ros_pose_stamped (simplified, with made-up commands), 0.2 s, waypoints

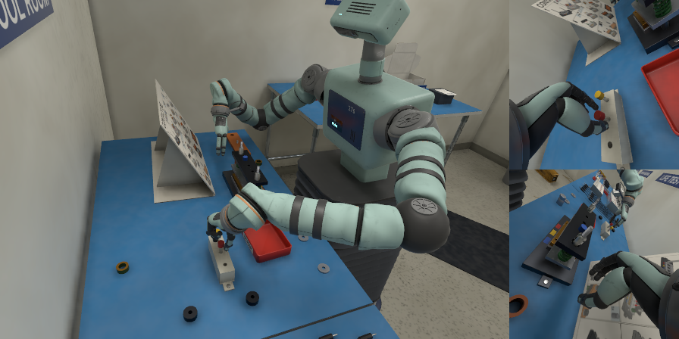R 447 -194 99, 1 0 -100, 32 95 0, 38, tips 13 14 104, 18 65 106, 3 64 106. L 556 210 72, 0 0 -100, -50 87 0, 15, tips 12 -20 105, 13 -58 105, 5 -37 62. Base. Camera 697 722 619, -32 -78 -53, -94 34 7
right_pose: {position: {x: 0.4472, y: -0.1940, z: 0.0993}, orientation: {x: 0.165, y: 0.986, z: 0.001, w: 0.003}}
right_gripper: {position: 0.0380}
right_thumb: {thumb_x: 0.0125, thumb_y: 0.0140, thumb_z: 0.1043}
right_index: {index_x: 0.0181, index_y: 0.0647, index_z: 0.1055}
right_middle: {middle_x: 0.0031, middle_y: 0.0645, middle_z: 0.1055}
left_pose: {position: {x: 0.5557, y: 0.2102, z: 0.0724}, orientation: {x: 0.259, y: -0.966, z: 0.000, w: 0.003}}
left_gripper: {position: 0.0147}
left_thumb: {thumb_x: 0.0124, thumb_y: -0.0203, thumb_z: 0.1045}
left_index: {index_x: 0.0130, index_y: -0.0585, index_z: 0.1052}
left_middle: {middle_x: 0.0055, middle_y: -0.0366, middle_z: 0.0622}
base: {forward: 0.0000, left: 0.0000, turn_left: 0.000}

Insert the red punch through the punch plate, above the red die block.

right_pose: {position: {x: 0.4468, y: -0.1946, z: 0.0991}, orientation: {x: 0.172, y: 0.985, z: 0.000, w: 0.001}}
right_gripper: {position: 0.0382}
right_thumb: {thumb_x: 0.0127, thumb_y: 0.0137, thumb_z: 0.1051}
right_index: {index_x: 0.0181, index_y: 0.0648, index_z: 0.1055}
right_middle: {middle_x: 0.0032, middle_y: 0.0645, middle_z: 0.1055}
left_pose: {position: {x: 0.5557, y: 0.2111, z: 0.0721}, orientation: {x: 0.260, y: -0.966, z: -0.001, w: 0.000}}
left_gripper: {position: 0.0150}
left_thumb: {thumb_x: 0.0125, thumb_y: -0.0200, thumb_z: 0.1045}
left_index: {index_x: 0.0129, index_y: -0.0587, index_z: 0.1052}
left_middle: {middle_x: 0.0054, middle_y: -0.0367, middle_z: 0.0619}
base: {forward: 0.0000, left: 0.0001, turn_left: 0.001}
